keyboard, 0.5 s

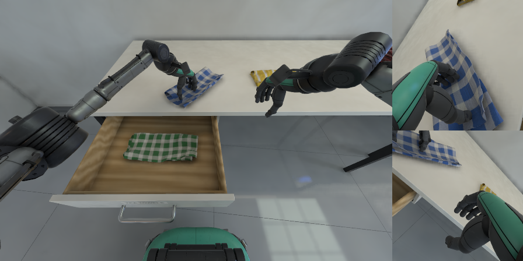R 220 285 324, 0 100 5, -14 -5 99, 50, tips 15 14 124, 21 79 125, 4 79 125, -13 79 122, -28 82 109. L -39 355 492, 0 100 0, -65 0 -76, 70, tips 15 -5 125, 21 -90 126, 4 -90 125, -12 -90 122, -28 -91 108. Base. Head 0 35. Camera 1151, 0 79 62, 100 0 0

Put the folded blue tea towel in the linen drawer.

L> a7 s1 e2 x1
